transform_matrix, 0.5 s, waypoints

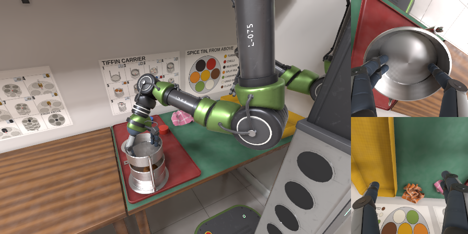R 417 -202 234, 18 0 -98, -17 99 -3, 126, tips 0 -75 146, 12 74 147, -12 74 147. L 262 400 159, 0 0 -100, -43 91 0, 83, tips 0 48 147, 12 -52 147, -12 -52 147. Base. Camera -228 466 570, 80 -33 -50, -40 -92 -4
right matrix: -0.970 -0.167 0.176 0.417 -0.171 0.985 -0.002 -0.202 -0.173 -0.032 -0.984 0.234; gripper: 0.126; thumb: 0.000 -0.075 0.146; index: 0.012 0.074 0.147; middle: -0.012 0.074 0.147
left matrix: -0.905 -0.425 0.001 0.262 -0.425 0.905 0.000 0.400 -0.001 0.000 -1.000 0.159; gripper: 0.083; thumb: 0.000 0.048 0.147; index: 0.012 -0.052 0.147; middle: -0.012 -0.052 0.147
base: 0.000 0.000 0.000

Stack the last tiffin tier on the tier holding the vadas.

right matrix: -0.971 -0.160 0.177 0.417 -0.162 0.987 0.005 -0.202 -0.175 -0.024 -0.984 0.234
left matrix: -0.911 -0.412 0.003 0.262 -0.412 0.911 0.001 0.400 -0.003 -0.001 -1.000 0.145; gripper: 0.126; thumb: 0.000 0.083 0.137; index: 0.012 -0.082 0.137; middle: -0.012 -0.078 0.138
base: -0.001 0.000 0.000
